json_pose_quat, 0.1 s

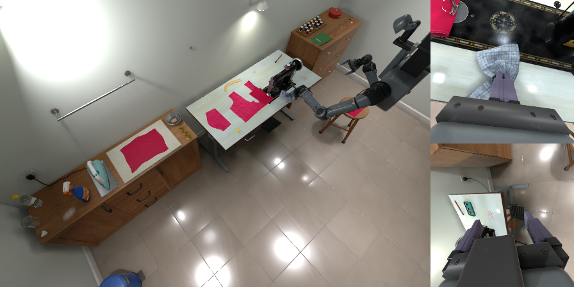R 430 -257 185, 53 0 -85, -85 -4 -53, 94. L 636 217 -19, 57 3 -82, 5 -100 0, 3. Base. Camera -65 1656 1604, 39 -28 -88, -62 -78 -3
{"right": {"position": [0.430, -0.257, 0.185], "rotation": [0.192, -0.694, 0.665, -0.199], "gripper": 0.094}, "left": {"position": [0.636, 0.217, -0.019], "rotation": [0.006, -0.954, -0.024, -0.297], "gripper": 0.003}, "base": [0.000, 0.000, 0.000]}

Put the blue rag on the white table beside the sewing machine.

{"right": {"position": [0.430, -0.258, 0.185], "rotation": [0.191, -0.694, 0.665, -0.200]}, "left": {"position": [0.633, 0.163, -0.023], "rotation": [-0.003, -0.956, 0.004, -0.294], "gripper": 0.000}}
